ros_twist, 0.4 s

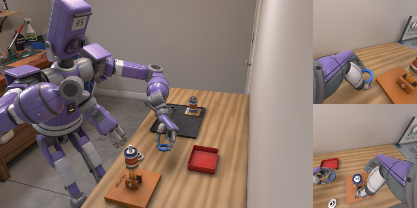R 543 -134 285, -13 49 -86, 95 -19 -25, 66, tips 15 6 125, 21 87 125, 4 88 126, -12 88 122. L 582 85 112, 9 -59 -80, -99 -11 -3, 28, tips 15 -17 125, 15 -75 126, 7 -44 63, -10 -43 56. Base. Camera 1135 -622 775, -57 69 -45, 78 62 -4

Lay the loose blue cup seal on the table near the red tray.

right_twist: {linear: {x: 0.021, y: -0.001, z: -0.014}, angular: {x: -0.68, y: -0.20, z: 0.11}}
right_gripper: {position: 0.066}
right_thumb: {thumb_x: 0.000, thumb_y: 0.000, thumb_z: 0.000}
right_index: {index_x: 0.000, index_y: 0.000, index_z: 0.000}
right_middle: {middle_x: 0.000, middle_y: 0.000, middle_z: 0.000}
right_ring: {ring_x: 0.000, ring_y: 0.000, ring_z: 0.000}
left_twist: {linear: {x: 0.021, y: 0.022, z: -0.173}, angular: {x: 0.22, y: 0.11, z: 0.11}}
left_gripper: {position: 0.013}
left_thumb: {thumb_x: 0.000, thumb_y: 0.000, thumb_z: 0.000}
left_index: {index_x: 0.000, index_y: 0.000, index_z: 0.000}
left_middle: {middle_x: 0.000, middle_y: 0.000, middle_z: 0.000}
left_ring: {ring_x: 0.000, ring_y: 0.000, ring_z: 0.000}
cmd_vel: {linear: {x: 0.000, y: 0.000}, angular: {z: 0.000}}
